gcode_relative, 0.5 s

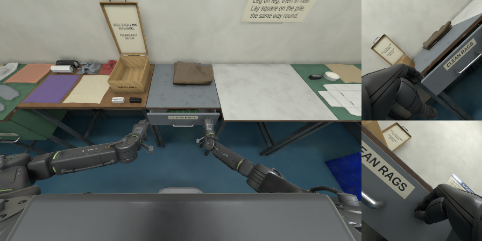R 583 -158 706, 77 4 -63, 63 3 77, 0, tips 12 33 104, 18 41 105, 4 39 104, -11 42 102, -23 44 91. L 423 171 837, 33 -2 -94, -94 6 -33, 70, tips 13 2 104, 18 -81 105, 3 -81 105, -11 -81 102, -23 -79 90. Base. Head 0 56. Camera 123 1 1388, 56 0 -83, 0 -100 0

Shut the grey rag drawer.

T1 G91 G1 X9.3 Y0.3 Z-0.8 A0.0 B0.3 C0.0 S0.5
T2 G91 G1 X0.0 Y0.0 Z0.0 A0.0 B0.0 C0.0 S70.2
